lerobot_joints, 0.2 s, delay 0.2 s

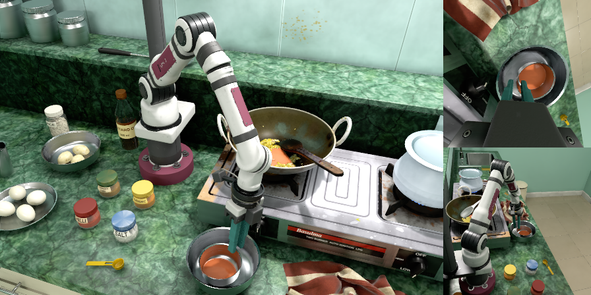R joints 36 39 102 -27 46 -6, 312 -274 64, -9 -13 -99, -49 -85 16, 16. Camera 467 -828 778, -26 76 -60, 95 32 -1
{"j1.pos": 35.7, "j2.pos": 39.4, "j3.pos": 101.8, "j4.pos": -26.9, "j5.pos": 46.2, "j6.pos": -6.1, "grip.pos": 20}

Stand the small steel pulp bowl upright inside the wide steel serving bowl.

{"j1.pos": 35.5, "j2.pos": 29.9, "j3.pos": 98.1, "j4.pos": -28.2, "j5.pos": 61.8, "j6.pos": -15.0, "grip.pos": 56}
